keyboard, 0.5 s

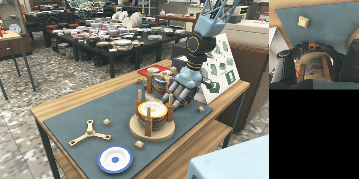R 222 441 709, -9 99 10, -81 -1 -59, 40, tips 0 -33 176, 30 122 159, 0 30 178, -30 121 161. Camera 480, 0 47 88, 100 0 0

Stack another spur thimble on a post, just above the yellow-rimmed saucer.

> f1 x21 thumb 0 3 -1 index 0 -5 4 middle 0 -7 -3 ring 0 -4 3
